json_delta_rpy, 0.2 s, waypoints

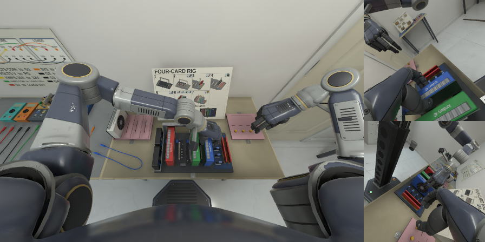R 346 -334 206, 1 0 -100, -18 98 0, 38, tips 15 20 124, 24 73 126, 7 73 126, -10 40 66, -21 39 60. L 318 -123 124, -1 0 -100, 2 100 0, 31, tips 16 -22 125, 24 -68 126, 6 -68 126, -11 -44 55, -20 -36 58. Base. Head 0 57. Camera 103 -2 644, 54 0 -84, 0 -100 0

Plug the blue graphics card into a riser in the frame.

{"right": {"position": {"x": 0.1, "y": 0.2, "z": -0.1}, "rotation": {"roll": -0.1, "pitch": 0.0, "yaw": 0.0}, "grip": 0.40, "thumb": {"thumb_x": 0.1, "thumb_y": 0.1, "thumb_z": 0.0}, "ring": {"ring_x": -0.1, "ring_y": -0.3, "ring_z": -0.4}, "little": {"little_x": -0.5, "little_y": -0.1, "little_z": -0.4}}, "left": {"position": {"x": 0.2, "y": 1.0, "z": 10.4}, "rotation": {"roll": 0.1, "pitch": 0.0, "yaw": 0.0}, "grip": 0.36, "thumb": {"thumb_x": 0.0, "thumb_y": 2.0, "thumb_z": 0.0}, "index": {"index_x": 0.0, "index_y": -3.0, "index_z": 0.0}, "middle": {"middle_x": 0.0, "middle_y": -3.0, "middle_z": 0.0}, "ring": {"ring_x": 0.3, "ring_y": 0.8, "ring_z": 0.1}, "little": {"little_x": 0.5, "little_y": -1.5, "little_z": -0.5}}, "base": {"forward": 0.0, "left": 0.1, "turn_left": 0.0}, "head": {"pan": -0.1, "tilt": -0.1}}
